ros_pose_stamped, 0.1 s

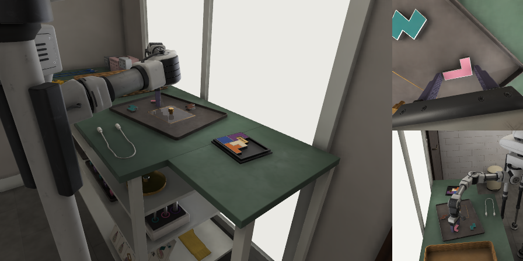R 877 2 22, 0 0 -100, 91 42 0, 77. Base. Camera -143 -457 403, 87 23 -43, 27 -96 3
pose: {position: {x: 0.8773, y: 0.0018, z: 0.0217}, orientation: {x: -0.538, y: -0.843, z: 0.001, w: 0.001}}
gripper: {position: 0.0765}
base: {forward: 0.0000, left: 0.0000, turn_left: 0.000}

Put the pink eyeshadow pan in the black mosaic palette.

pose: {position: {x: 0.8767, y: 0.0021, z: 0.0218}, orientation: {x: -0.538, y: -0.843, z: 0.001, w: 0.001}}
gripper: {position: 0.0605}
